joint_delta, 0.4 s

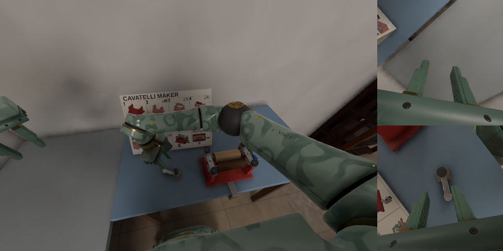R joints 80 -5 -95 75 -144 127 154, 394 29 106, -16 -30 -94, -89 45 0, 36. L joints 136 73 -117 120 -113 115 -135, 387 351 317, 0 -1 -100, -62 79 -1, 36. Torso joints 337. Base. Camera 144 -15 591, 66 -13 -74, -19 -98 0

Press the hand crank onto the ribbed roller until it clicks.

R448410488334488436475500 L500500500500501499500500 B500500500
